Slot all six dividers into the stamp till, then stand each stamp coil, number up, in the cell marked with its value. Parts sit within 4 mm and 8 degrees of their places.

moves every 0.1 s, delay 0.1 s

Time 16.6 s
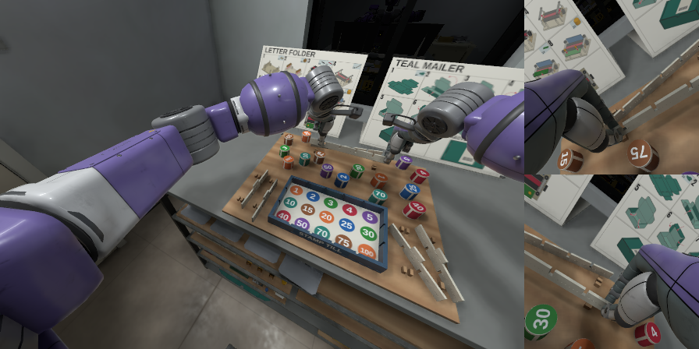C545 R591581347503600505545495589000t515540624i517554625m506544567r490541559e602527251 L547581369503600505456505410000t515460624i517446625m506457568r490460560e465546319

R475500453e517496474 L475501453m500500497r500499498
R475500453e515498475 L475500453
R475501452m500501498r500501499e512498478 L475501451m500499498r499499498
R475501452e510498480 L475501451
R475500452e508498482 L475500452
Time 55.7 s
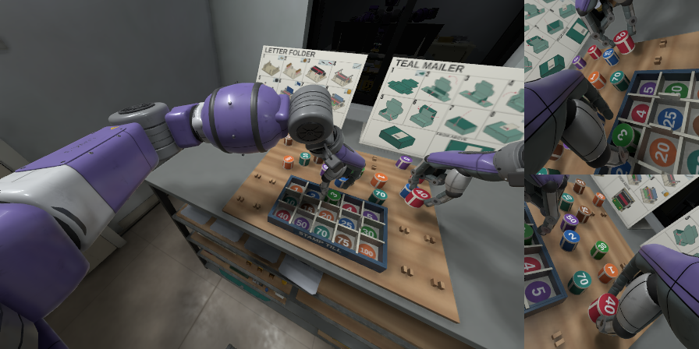C545 R588577312500600499483501598017t515524624i515568625m506544565r490542556e618522218 L545581321500600500405500468029t514483624i514423625m506456568r490459561e448544320

R448500498500497500500t500510498m500501499r500501500 L488500544500497500500
R447500498500497501500e492494523 L486500550500497500500
R447501498500497501500e489492527 L485500552500496500500m500500501r500500501
R448500498500497500500 L485500553501496500500
R447500498500497500500 L485500553501497500500
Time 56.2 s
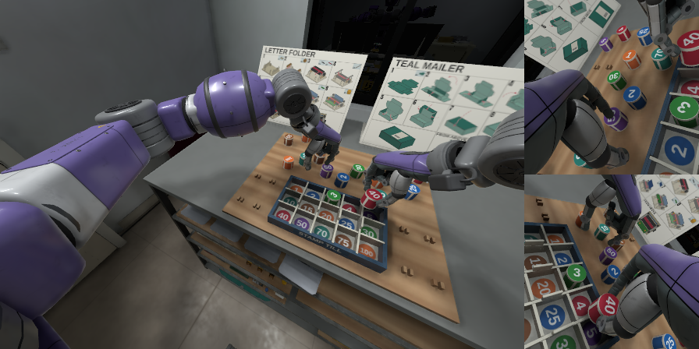C545 R560576310500600500477500597017t515524624i515568625m506545563r490543556e614519230 L538581344500600499407500462030t514484624i515423625m506456574r490460566e444543319

R447500498500497501500 L485499552501497500500
R448500498500497501500 L485500552501496500500
R448500498500497500500e475493535 L485500552501496500500
R449501498500497500500 L486500551501497500500
R453500499500497500500 L487499548501497500500
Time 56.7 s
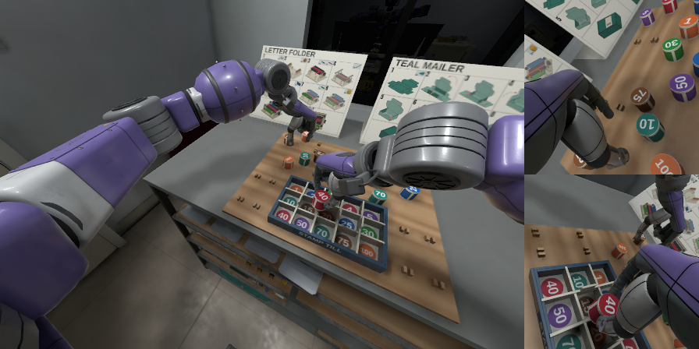C545 R531576309500600500472500596017t515524624i515568625m506545563r490543556e603517248 L529581373500600500410500456030t514484624i515423625m506456574r490460566e448542320

R463502499500497501500 L490502537501497500500
R476505499 L494504524501497500500
R488509499 L497506512
R497510499500499500500 L499508504
R500507499 L500507500
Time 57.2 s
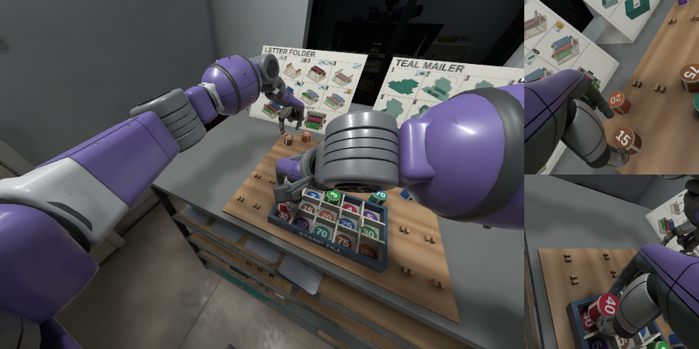C545 R514579308500600500469500595017t515524624i515568625m506545563r490543556e592518259 L524582390500600500412500452030t514484624i515423625m506456574r490460566e460540320

hold
hold
hold
R500507501 L501506500t501495500i500505500
R501513501e498506502 L501512500
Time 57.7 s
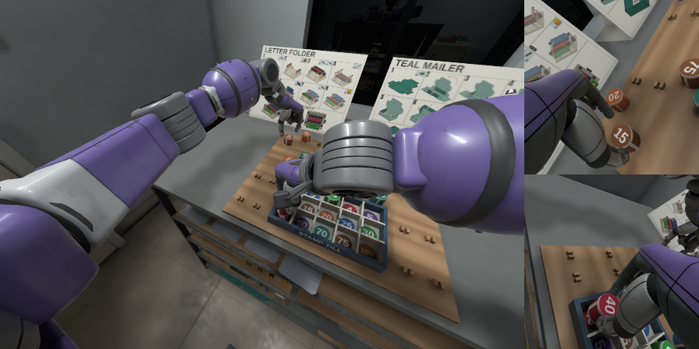C545 R514581308500600500468500595017t515524624i515568625m506545563r490543556e592519260 L524584390500600500412500452030t515484624i515423625m506456574r490460566e459541320

R501515501e498504502 L501514500i500505500
R500512500e498505502 L501510500t500496500i500505500
R500508500e500507501 L500505500t500496500i500505500
R500505500 Lt500496500i500505500
Lt500496500i500502500
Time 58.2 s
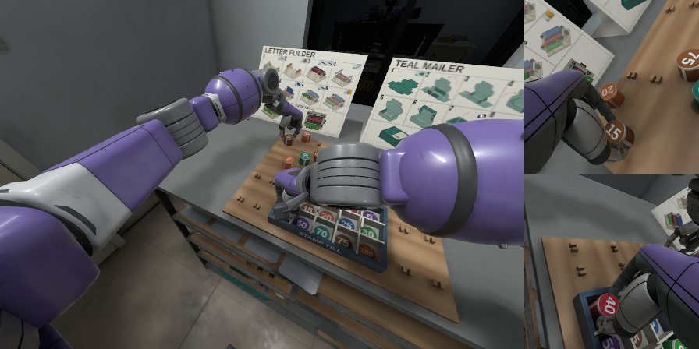C545 R514587308500600500468500595017t515524624i515568625m506545563r490543556e592523260 L525589390500600500412500452019t515477624i515431626m506456574r490460566e460543320

L500500500t500497499i500504499
Lt500493499i501508498m500500498r500499498
Lt500490498i501512497m500500497r500500497
Rt500507498i501492498 Lm500500497r500500497
R500501500t500502500i500497500 Lt501488497i501512497m500500497r500500497
